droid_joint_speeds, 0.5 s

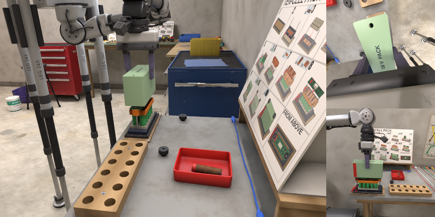R joints -53 100 81 106 78 96 -5, 719 -5 172, 0 0 -100, -76 -65 0, 57. Torso joints 662. Camera 1273 -373 327, -72 59 -37, 64 77 -3

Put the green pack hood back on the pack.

[-0.01, -0.06, 0.08, 0.05, 0.08, -0.07, -0.01, 0.52, 0.000]
